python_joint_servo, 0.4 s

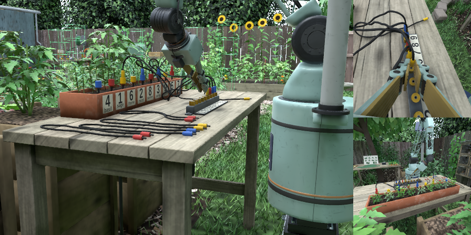R joints -4 32 142 114 -47 -8, 444 -201 90, -17 -69 -71, -97 24 0, 11. Torso joints 33. Camera 20 1204 228, 35 -92 -18, -93 -36 1
arm.servo_j([-0.067, 0.550, 2.483, 1.981, -0.826, -0.141])
arm.gripper.move(0.011)
torso.move(0.033)

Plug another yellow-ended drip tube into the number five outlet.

arm.servo_j([-0.063, 0.570, 2.486, 1.959, -0.807, -0.112])
arm.gripper.move(0.000)
